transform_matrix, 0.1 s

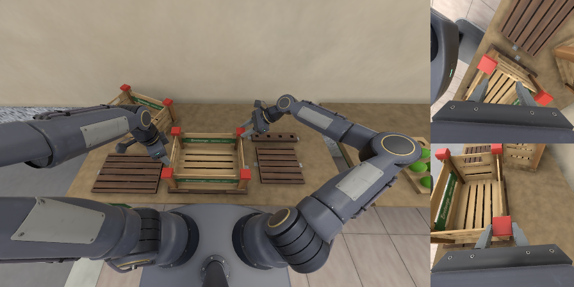R 503 -130 173, 1 66 -75, 100 -1 1, 42. L 333 203 228, 5 -9 -99, 88 47 0, 60. Base. Camera 42 0 748, 56 1 -83, 1 -100 0
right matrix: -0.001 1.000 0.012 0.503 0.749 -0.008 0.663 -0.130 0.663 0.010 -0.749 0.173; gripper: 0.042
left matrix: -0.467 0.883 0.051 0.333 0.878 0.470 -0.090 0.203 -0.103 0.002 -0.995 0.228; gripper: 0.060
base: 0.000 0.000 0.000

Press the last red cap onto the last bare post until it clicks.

right matrix: 0.002 1.000 0.010 0.503 0.759 -0.008 0.651 -0.130 0.652 0.006 -0.759 0.160; gripper: 0.031
left matrix: -0.467 0.883 0.050 0.334 0.878 0.470 -0.090 0.203 -0.103 0.002 -0.995 0.228
